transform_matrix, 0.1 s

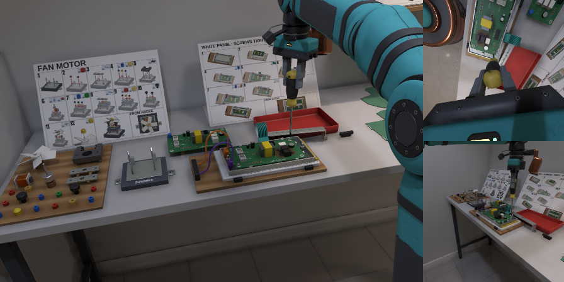R 690 118 224, -2 2 -100, 72 69 0, 31. Camera -210 266 566, 86 9 -50, 5 -100 -8
matrix: -0.692 0.722 -0.024 0.690 0.722 0.692 0.018 0.118 0.030 -0.005 -1.000 0.224; gripper: 0.031

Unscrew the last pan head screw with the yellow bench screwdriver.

matrix: -0.161 0.987 -0.011 0.689 0.986 0.162 0.028 0.118 0.030 -0.006 -1.000 0.225; gripper: 0.000
